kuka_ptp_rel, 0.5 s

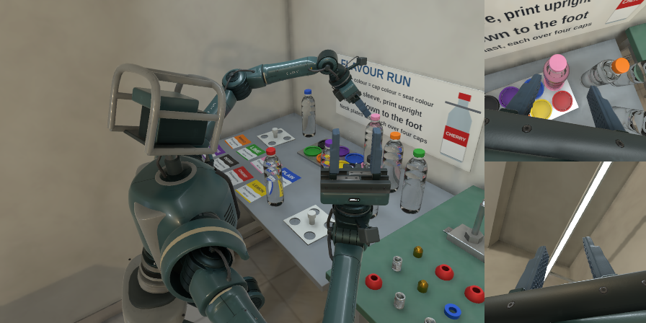R joints 64 73 -49 130 -85 -72 10, 332 -297 504, 0 1 100, 91 -42 0, 50. L joints 124 32 -115 63 -70 64 12, 668 230 267, 55 -15 -82, -26 -96 -1, 66. Torso joints 244. Base. Camera 71 -734 788, 14 84 -53, 96 -24 -13

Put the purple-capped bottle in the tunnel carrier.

R: PTP_REL {A1 0.04, A2 -0.12, A3 -0.02, A4 -0.07, A5 -0.02, A6 0.09, A7 -0.04}
L: PTP_REL {A1 12.45, A2 8.84, A3 -0.51, A4 27.38, A5 -3.96, A6 3.12, A7 18.34}
